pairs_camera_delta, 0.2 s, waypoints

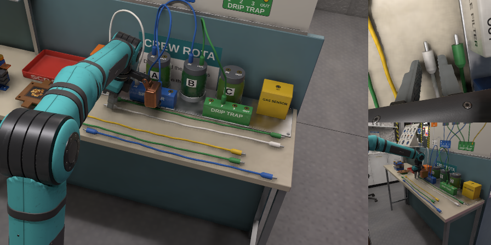R -239 -69 1298, -30 66 69, 27 -63 73, 24. Camera 860, 7 -74 -67

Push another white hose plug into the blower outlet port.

position x=-1 y=+10 z=+9 rotation rx=-0.1 ry=+0.0 rz=+0.0
